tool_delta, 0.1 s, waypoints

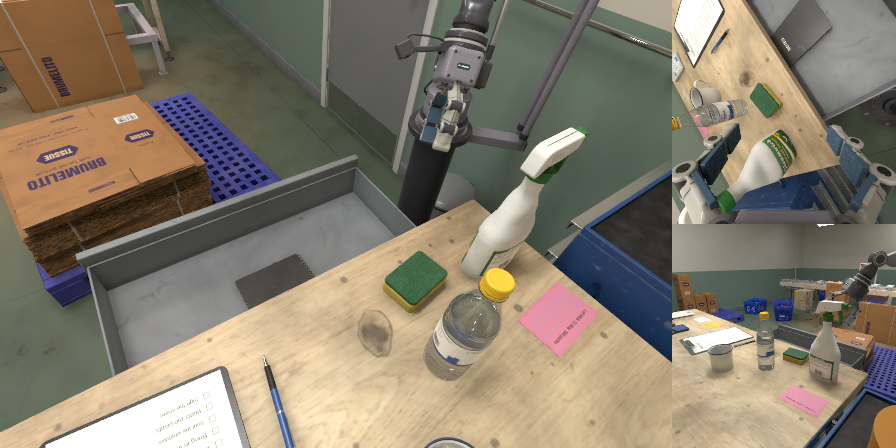R 178 351 496, -18 86 -47, 8 49 87, 106. Camera 1430, 4 74 67, 100 -6 0

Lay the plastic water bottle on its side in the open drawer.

R506480518504491515500
